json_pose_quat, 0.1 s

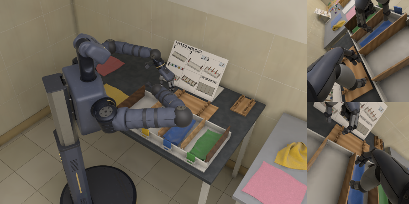R 479 -55 153, 3 1 -100, 95 31 3, 47, tips 15 16 124, 24 78 125, 6 78 125, -10 40 66, -21 39 59. L 549 106 153, 1 -3 -100, -41 91 -3, 47, tips 15 -16 125, 24 -78 126, 6 -78 126, -10 -40 66, -21 -40 60. Base. Camera -197 -1184 1336, 34 67 -66, 90 -44 2
{"right": {"position": [0.479, -0.055, 0.153], "rotation": [0.009, 0.587, 0.809, 0.013], "gripper": 0.047, "thumb": [0.015, 0.016, 0.124], "index": [0.024, 0.078, 0.125], "middle": [0.006, 0.078, 0.125], "ring": [-0.010, 0.040, 0.066], "little": [-0.021, 0.039, 0.059]}, "left": {"position": [0.549, 0.106, 0.153], "rotation": [0.001, -0.208, 0.978, -0.015], "gripper": 0.047, "thumb": [0.015, -0.016, 0.125], "index": [0.024, -0.078, 0.126], "middle": [0.006, -0.078, 0.126], "ring": [-0.010, -0.040, 0.066], "little": [-0.021, -0.040, 0.060]}, "base": [0.000, 0.000, 0.000]}

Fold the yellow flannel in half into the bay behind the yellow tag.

{"right": {"position": [0.480, -0.054, 0.154], "rotation": [0.010, 0.587, 0.810, 0.014]}, "left": {"position": [0.548, 0.106, 0.153], "rotation": [0.002, -0.208, 0.978, -0.014]}, "base": [-0.030, -0.002, 0.124]}
